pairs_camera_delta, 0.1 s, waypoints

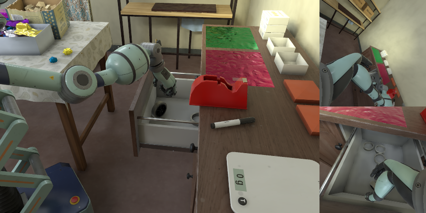R 11 -78 1062, -25 44 86, 86 52 -1, 51, tips 15 14 124, 24 79 126, 6 80 125, -10 40 66. L -402 -467 893, 82 47 -33, -47 24 -85, 96, tips 15 12 123, 21 -106 124, 4 -106 125, -13 -107 122. Camera 706, -1 -80 -60

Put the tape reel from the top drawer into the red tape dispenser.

R: position x=+4 y=+39 z=+7 rotation rx=-2.3 ry=+1.6 rz=+2.4 grip=-1 thumb thumb_x=+0 thumb_y=+0 thumb_z=+0 index index_x=+0 index_y=+0 index_z=+0 middle middle_x=+0 middle_y=+0 middle_z=+0 ring ring_x=+0 ring_y=+0 ring_z=+0 | L: position x=+0 y=+0 z=+0 rotation rx=+0.1 ry=+0.0 rz=-0.1
